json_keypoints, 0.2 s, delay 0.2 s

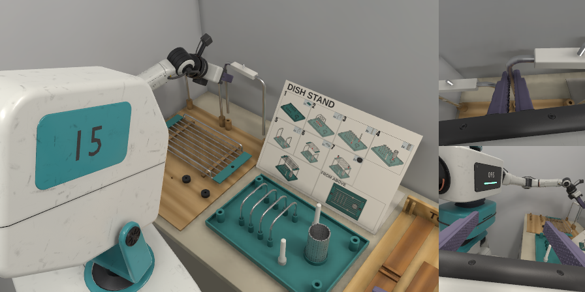R 341 -246 326, -34 94 -7, 94 34 -2, 128. L 679 587 228, 74 23 -64, 29 -96 0, 9. Base. Camera 29 -368 990, 39 62 -68, 81 -58 -7
{"right": {"points": [381.4, -358.3, 334.2, 271.0, -270.9, 327.6, 410.1, -220.6, 324.2]}, "left": {"points": [590.5, 560.1, 304.4, 683.2, 573.3, 227.9, 674.7, 601.2, 227.9]}, "base": [0.0, 0.0, 0.000]}

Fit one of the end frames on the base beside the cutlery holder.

{"right": {"points": [381.2, -358.4, 334.3, 270.8, -271.0, 327.6, 409.9, -220.7, 324.3]}, "left": {"points": [587.5, 564.2, 343.2, 680.7, 567.6, 267.0, 677.7, 587.4, 266.9]}}
